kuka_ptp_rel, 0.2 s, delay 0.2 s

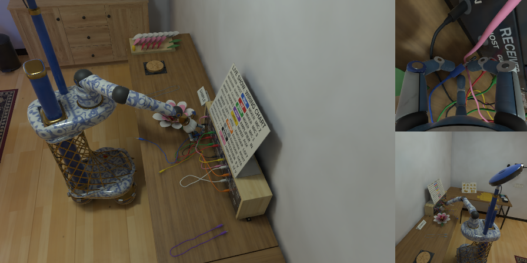R joints -106 -74 -131 74 -72 25 80, 571 -473 34, 51 -23 -83, 2 -96 28, 27, tips 0 -22 133, 19 11 133, -18 11 133. Torso joints 590. Base. Camera -141 -1496 1430, 38 56 -74, 86 -52 5

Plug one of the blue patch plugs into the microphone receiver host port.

GRIP(11.4)
SET_thumb({thumb_x 0.0, thumb_y 3.3, thumb_z 0.0})
SET_index({index_x -2.9, index_y -1.3, index_z -0.1})
SET_middle({middle_x 3.8, middle_y -2.3, middle_z 0.1})
